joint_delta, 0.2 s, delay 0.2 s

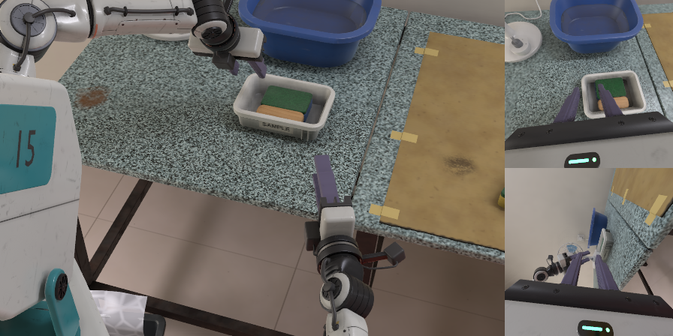R joints 60 3 -67 71 -80 11 -135, 590 249 114, 39 92 0, 0 0 -100, 32. L joints -39 132 19 75 101 -49 62, 612 564 107, 47 34 -82, 70 -70 11, 46. Torso joints 108. Camera 79 -492 1004, 33 63 -70, 89 -46 0

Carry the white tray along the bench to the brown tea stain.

R524508478508488486542500 L532511514473531454459500 T456
